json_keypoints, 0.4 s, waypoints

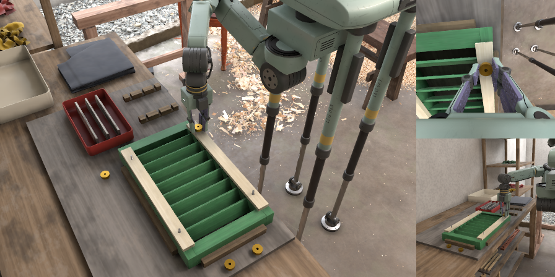R 514 -58 103, 0 1 -100, -99 12 0, 25. Base. Camera 1007 747 981, -39 -59 -71, -83 56 0
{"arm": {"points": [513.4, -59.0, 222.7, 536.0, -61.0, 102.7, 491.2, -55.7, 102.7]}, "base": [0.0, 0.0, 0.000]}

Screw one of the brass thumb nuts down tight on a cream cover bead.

{"arm": {"points": [514.3, -58.7, 221.6, 538.6, -47.1, 101.4, 488.2, -69.8, 101.7]}}
